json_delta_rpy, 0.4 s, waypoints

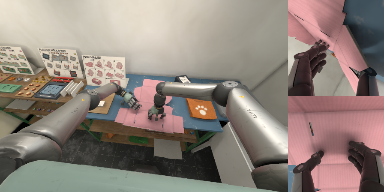R 524 -48 840, 0 1 -100, 3 100 1, 66, tips 0 -42 145, 23 42 147, 0 41 147, -23 41 146. L 610 101 861, -27 -83 -49, 88 -2 -47, 51, tips 0 35 145, 23 -34 147, 0 -34 147, -23 -34 147. Base. Head 6 49. Camera 132 8 1539, 65 7 -76, 10 -99 0

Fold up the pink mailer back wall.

{"right": {"position": {"x": -1.5, "y": -1.4, "z": -9.2}, "rotation": {"roll": -0.2, "pitch": 0.0, "yaw": 0.4}, "grip": 0.53, "thumb": {"thumb_x": 0.0, "thumb_y": -2.6, "thumb_z": 0.1}, "index": {"index_x": 0.0, "index_y": 2.0, "index_z": 0.0}, "middle": {"middle_x": 0.0, "middle_y": -0.5, "middle_z": 0.1}, "ring": {"ring_x": 0.0, "ring_y": 0.1, "ring_z": -0.1}}, "left": {"position": {"x": -24.3, "y": 4.0, "z": 6.4}, "rotation": {"roll": -2.1, "pitch": -20.3, "yaw": -2.8}, "grip": 0.42, "thumb": {"thumb_x": 0.0, "thumb_y": 1.1, "thumb_z": 0.1}, "index": {"index_x": 0.0, "index_y": -0.5, "index_z": 0.1}, "middle": {"middle_x": 0.0, "middle_y": -0.6, "middle_z": 0.3}, "ring": {"ring_x": 0.0, "ring_y": -0.6, "ring_z": 0.1}}, "head": {"pan": 0.1, "tilt": 0.0}}
